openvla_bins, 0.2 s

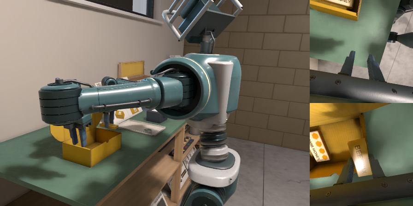R -231 106 1211, -4 97 24, 36 -21 91, 35. L -279 145 888, 3 92 38, 91 13 -40, 30. Base. Camera 526, 5 -97 -24

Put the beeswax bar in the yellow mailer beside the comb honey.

104 136 101 129 134 130 0 128 128 128 128 128 128 69 128 128 128
